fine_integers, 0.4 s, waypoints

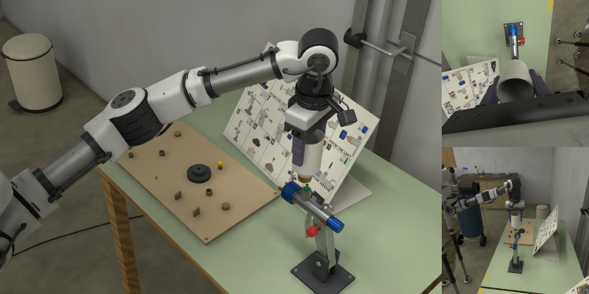R 746 -382 309, 1 -1 -100, -99 12 -1, 57. Base. Camera -36 -702 1030, 63 42 -65, 55 -83 -1
74571,-38238,30933,20767,-23538,191,5685,0,0,0

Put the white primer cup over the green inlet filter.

74574,-38983,30178,20718,-23482,37,5097,-5,-13,-1
